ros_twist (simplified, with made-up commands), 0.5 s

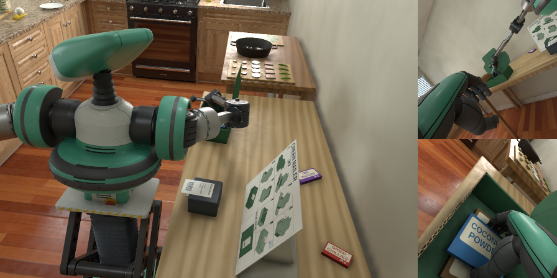R 672 -300 35, 0 -8 -100, 99 -13 1, 85, tips 15 -6 124, 20 94 125, 4 93 125, -13 94 122, -27 91 109. L 287 358 167, 27 -59 -76, -31 69 -65, 39, tips 15 -20 124, 21 -74 125, 4 -74 125, -13 -74 121, -27 -77 110. Base. Camera -782 -350 935, 82 4 -57, 9 -99 5

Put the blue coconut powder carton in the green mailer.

right_twist: {linear: {x: 0.000, y: 0.000, z: 0.000}, angular: {x: 0.00, y: 0.00, z: 0.00}}
right_gripper: {position: 0.096}
right_thumb: {thumb_x: 0.000, thumb_y: -0.008, thumb_z: 0.000}
right_index: {index_x: 0.002, index_y: 0.016, index_z: 0.000}
right_middle: {middle_x: 0.000, middle_y: 0.023, middle_z: 0.000}
right_ring: {ring_x: 0.000, ring_y: 0.019, ring_z: 0.000}
right_little: {little_x: -0.002, little_y: 0.020, little_z: -0.010}
left_twist: {linear: {x: 0.000, y: 0.000, z: 0.000}, angular: {x: 0.00, y: 0.00, z: 0.00}}
left_gripper: {position: 0.039}
left_thumb: {thumb_x: 0.000, thumb_y: 0.000, thumb_z: 0.000}
left_index: {index_x: 0.000, index_y: 0.000, index_z: 0.000}
left_middle: {middle_x: 0.000, middle_y: 0.000, middle_z: 0.000}
left_ring: {ring_x: 0.000, ring_y: 0.000, ring_z: 0.000}
left_little: {little_x: 0.000, little_y: 0.000, little_z: 0.000}
cmd_vel: {linear: {x: 0.000, y: 0.000}, angular: {z: 0.000}}
